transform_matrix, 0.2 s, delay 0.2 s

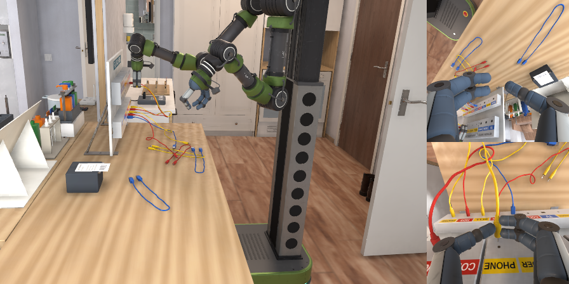R 657 -249 1053, 2 1 -100, -4 100 1, 5, tips 0 -12 129, 12 10 130, -12 10 130. L 421 366 1095, 22 -26 -94, 76 65 0, 21, tips 0 19 130, 12 -19 131, -12 -19 131. Base. Camera 529 1759 1429, -13 -94 -31, -99 12 5
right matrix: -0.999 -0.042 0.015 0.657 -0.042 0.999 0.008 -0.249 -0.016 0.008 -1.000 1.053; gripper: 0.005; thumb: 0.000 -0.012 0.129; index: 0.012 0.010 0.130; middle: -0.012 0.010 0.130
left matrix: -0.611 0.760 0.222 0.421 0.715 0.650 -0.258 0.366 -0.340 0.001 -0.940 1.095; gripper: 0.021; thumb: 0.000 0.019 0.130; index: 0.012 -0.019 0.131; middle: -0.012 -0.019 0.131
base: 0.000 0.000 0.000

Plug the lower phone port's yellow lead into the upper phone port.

right matrix: -0.999 -0.033 0.039 0.668 -0.033 0.999 -0.002 -0.247 -0.039 -0.003 -0.999 1.054; gripper: 0.000; thumb: 0.000 -0.002 0.123; index: 0.012 0.001 0.125; middle: -0.012 0.002 0.126
left middle: -0.012 -0.018 0.130
